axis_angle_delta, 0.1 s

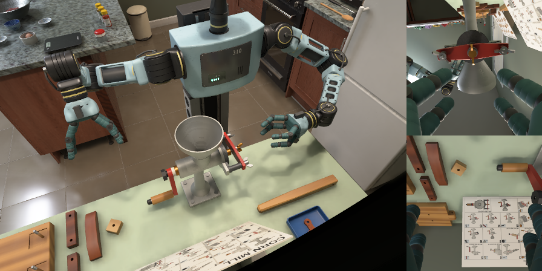R 300 -489 292, 50 0 -87, 0 100 0, 112, tips 19 -66 131, 19 66 131, -19 66 131, -19 -66 131. L 390 32 186, 1 -100 -1, 99 1 10, 47, tips 19 32 131, 19 -31 131, -19 -31 131, -19 31 131. Base. Camera 835 -348 832, -62 21 -76, 37 93 -5

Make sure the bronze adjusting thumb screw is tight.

right position: 0.0 0.0 0.0; rotation: -0.83 -0.03 -0.56 0.1; thumb: 0.0 0.0 0.0; index: 0.0 0.0 0.0; middle: 0.0 0.0 0.0; ring: 0.0 0.0 0.0
left position: 0.0 3.0 0.8; rotation: -0.61 -0.08 -0.79 0.6; gripper: 4.9; thumb: 0.0 0.0 0.0; index: 0.0 -0.1 0.0; middle: 0.0 -0.1 0.0; ring: 0.0 0.1 0.0
base: 0.0 0.0 0.0
